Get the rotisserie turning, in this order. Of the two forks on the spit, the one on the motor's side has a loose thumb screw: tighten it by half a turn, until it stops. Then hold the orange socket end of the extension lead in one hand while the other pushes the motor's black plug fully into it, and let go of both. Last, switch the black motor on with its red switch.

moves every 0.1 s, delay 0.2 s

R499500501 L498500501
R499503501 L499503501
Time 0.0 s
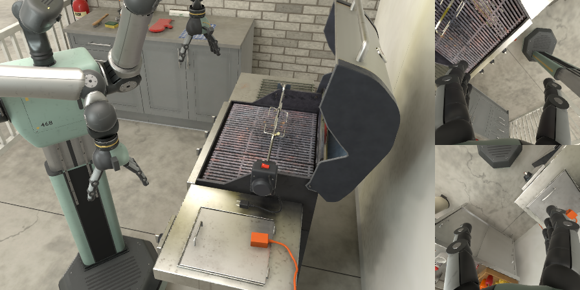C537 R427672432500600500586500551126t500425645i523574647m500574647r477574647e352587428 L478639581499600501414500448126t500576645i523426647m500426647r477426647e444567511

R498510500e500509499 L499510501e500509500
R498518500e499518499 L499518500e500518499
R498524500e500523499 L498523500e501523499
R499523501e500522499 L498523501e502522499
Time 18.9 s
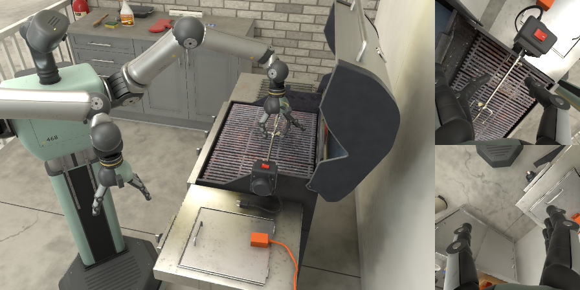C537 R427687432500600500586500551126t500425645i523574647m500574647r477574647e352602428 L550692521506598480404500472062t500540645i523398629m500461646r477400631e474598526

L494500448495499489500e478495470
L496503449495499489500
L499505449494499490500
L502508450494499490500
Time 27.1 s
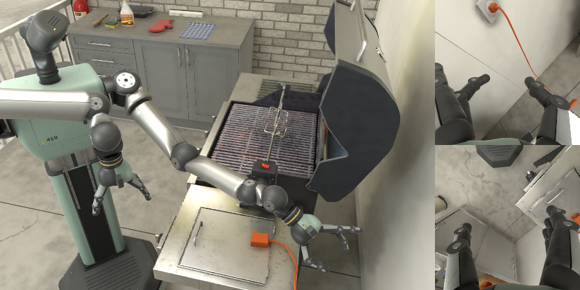C537 R427687432500600500586500551126t500425645i523574647m500574647r477574647e352602428 L579712400572548450431557455062t500540645i523398629m500461646r477400631e469693488

L488468477495504494500e509488503
L487472478496504494500e510487503
L486478479496505495500e510487503
L485483480497505497500e509486504
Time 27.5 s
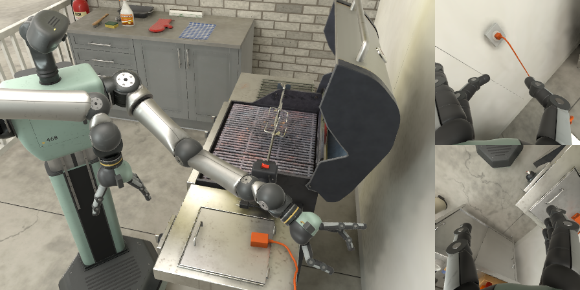C537 R427687432500600500586500551126t500425645i523574647m500574647r477574647e352602428 L576698390573538444434560454062t500540645i523398629m500461646r477400631e472688489

L485490483498505498500e510486505
L485497487499505499500e510488506
L487505491500505500500e510488507
L491511496501504502500e509487506
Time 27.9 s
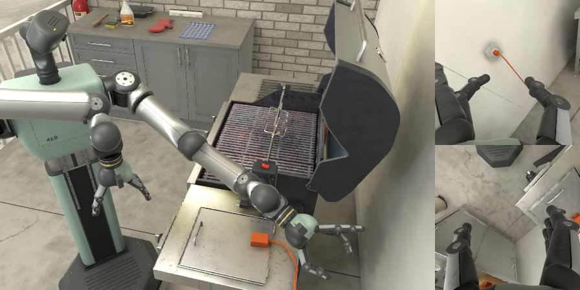C537 R427687432500600500586500551126t500425645i523574647m500574647r477574647e352602428 L570691381571532437434561456062t500540645i523398629m500461646r477400631e476683491

L494517502502502503500e509488507
L497522507503501504500e509489508
L501525512503500505500e508490507
L505527518504499505500e508491507
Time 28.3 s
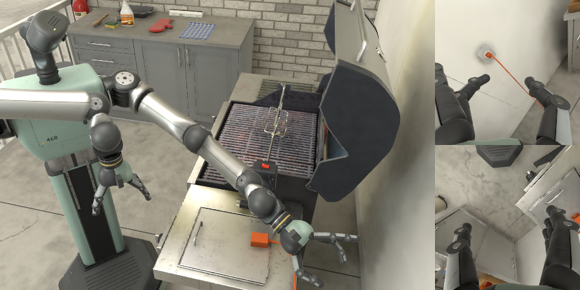C537 R427687432500600500586500551126t500425645i523574647m500574647r477574647e352602428 L566696379567534434431560461062t500540645i523398629m500461646r477400631e481678495

L507528521505497505500e507489506
L510529525505496506500e506491507
L511526527505495506500e505492507
L511524528505495505500e505493505
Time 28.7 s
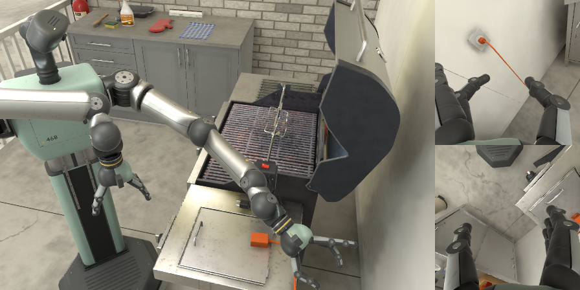C537 R427687432500600500586500551126t500425645i523574647m500574647r477574647e352602428 L569709386566543438427558463062t500540645i523398629m500461646r477400631e484674499

L511521528504495504500e505495505
L510518526504495504500e503496505
L509514523503495503500e502496504
L507511518502496502500e501497502
